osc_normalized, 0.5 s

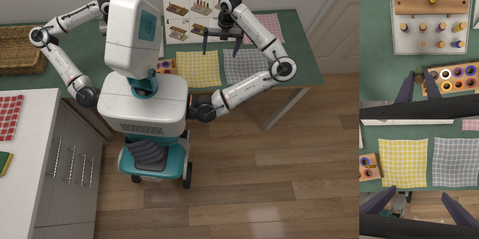R 356 -285 216, 0 0 -100, 0 -100 0, 128. L 399 206 142, 1 0 -100, 30 -95 0, 25. Base. Camera -346 -195 1002, 40 6 -92, 12 -99 -2

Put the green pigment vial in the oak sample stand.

[0.000, 0.000, 0.000, 0.000, 0.000, 0.000, -1.00, -0.472, -0.432, -0.042, 0.000, 0.000, 0.000, 0.73, 0.000, 0.000, 0.000]
